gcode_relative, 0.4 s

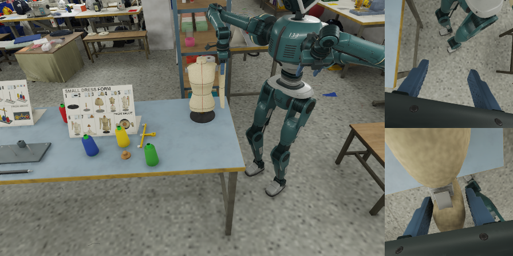R 395 -168 318, 1 0 -100, -52 -85 0, 51. L 277 279 436, -26 -37 -89, -80 59 -1, 62. Base. Camera 1162 817 906, -37 -68 -63, -85 52 -5

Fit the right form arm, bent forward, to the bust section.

T1 G91 G1 X0.2 Y-0.2 Z0.7 A0.0 B0.0 C0.0 S59.7
